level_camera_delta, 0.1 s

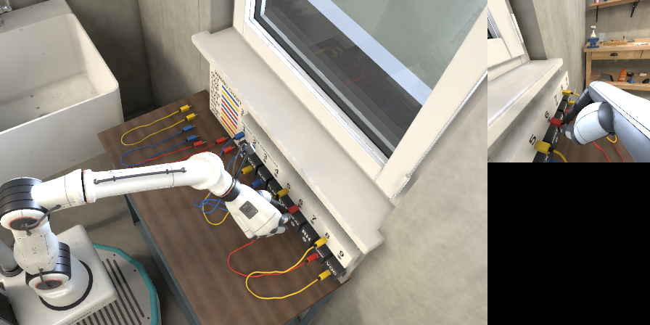R 184 1061 538, 55 77 33, 52 0 -85, 0, tips 21 54 177, 23 76 179, 9 61 100, -14 57 89, -30 56 80. Base. Camera 1248, 5 83 55, 100 -7 0

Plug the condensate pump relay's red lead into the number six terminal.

R506497506500500500500t501513496i502485495m500500496r500501496l501501497 B500500500
